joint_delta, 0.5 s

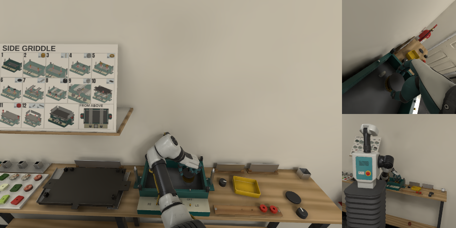R joints 40 -14 62 -48 -103 88, 556 -217 88, 0 0 -100, 0 -100 0, 51, tips 14 13 124, 24 79 125, 6 80 125, -10 43 56, -22 42 51. Torso joints 391. Base. Head -13 28. Camera 89 -22 680, 85 -20 -49, -23 -97 0

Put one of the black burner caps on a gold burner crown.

R498500499499506505485t501515498i499491499m500493499r500500500l500500500 B500500500
